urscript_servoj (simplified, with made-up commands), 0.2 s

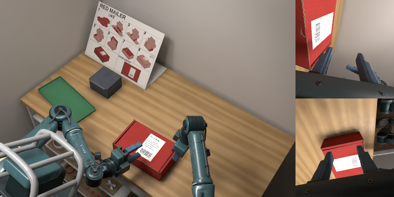R joints 105 36 -88 77 108 -97 -50, 529 -175 967, -2 17 -99, -100 -7 0, 50. L joints 81 14 -95 127 1 -103 6, 450 -33 940, 97 -18 -19, 20 1 98, 50. Torso joints 260. Base. Camera -123 -514 2141, 51 39 -76, 62 -78 1
right: servoj([1.8292, 0.6209, -1.5412, 1.3437, 1.8764, -1.6869, -0.8742])
right: rq_move(139)
left: servoj([1.4222, 0.2510, -1.6631, 2.2252, 0.0101, -1.7939, 0.1056])
left: rq_move(139)
set_torso([0.260])
set_base([0.000, 0.000, 0.0000])

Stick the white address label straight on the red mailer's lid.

right: servoj([1.8297, 0.6244, -1.5406, 1.3431, 1.8761, -1.6905, -0.8788])
left: servoj([1.4217, 0.2505, -1.6648, 2.2250, 0.0076, -1.7942, 0.1062])
set_base([0.000, 0.000, -0.0001])
